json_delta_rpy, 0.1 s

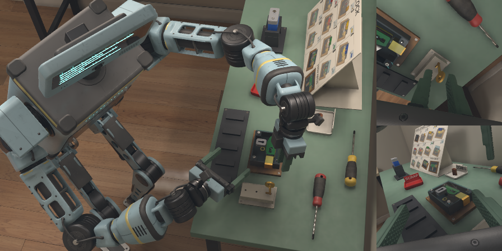R 548 122 941, 2 99 -14, 100 -2 0, 100. L 676 194 980, 3 -24 -97, 83 -54 15, 24. Base. Camera 1153 -528 2355, -45 38 -81, 73 68 -9

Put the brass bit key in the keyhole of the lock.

{"left": {"position": {"x": -1.6, "y": -13.0, "z": -7.3}, "rotation": {"roll": 3.6, "pitch": -0.6, "yaw": -6.7}}}
